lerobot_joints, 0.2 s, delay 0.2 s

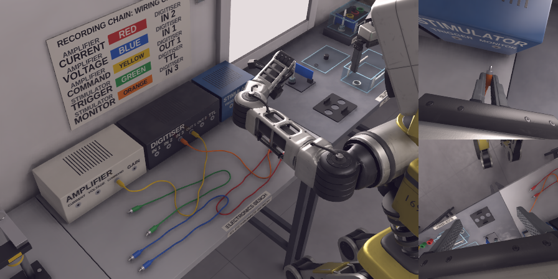R joints 124 43 -88 110 123 -104 73, 340 -150 1088, 0 0 -100, 0 100 0, 110. L joints 87 10 -95 67 -110 79 75, 587 43 840, 33 9 -94, 26 -97 -1, 12. Torso joints 330. Base. Camera -405 785 1821, 64 -35 -69, -48 -88 0
{"right_j1.pos": 124.4, "right_j2.pos": 42.6, "right_j3.pos": -87.5, "right_j4.pos": 110.4, "right_j5.pos": 123.5, "right_j6.pos": -104.3, "right_j7.pos": 72.7, "right_grip.pos": 100, "left_j1.pos": 87.1, "left_j2.pos": 9.9, "left_j3.pos": -94.9, "left_j4.pos": 67.0, "left_j5.pos": -110.1, "left_j6.pos": 78.5, "left_j7.pos": 75.3, "left_grip.pos": 11, "t1.pos": 329.7, "forward.pos": 0.0, "left.pos": 0.0, "turn_left.pos": 0.0}

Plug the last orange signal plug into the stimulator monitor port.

{"right_j1.pos": 124.4, "right_j2.pos": 42.7, "right_j3.pos": -87.5, "right_j4.pos": 110.4, "right_j5.pos": 123.5, "right_j6.pos": -104.3, "right_j7.pos": 72.7, "right_grip.pos": 100, "left_j1.pos": 86.9, "left_j2.pos": 9.1, "left_j3.pos": -95.1, "left_j4.pos": 66.0, "left_j5.pos": -110.6, "left_j6.pos": 78.4, "left_j7.pos": 76.3, "left_grip.pos": 0, "t1.pos": 329.8, "forward.pos": 0.0, "left.pos": 0.0, "turn_left.pos": 0.0}
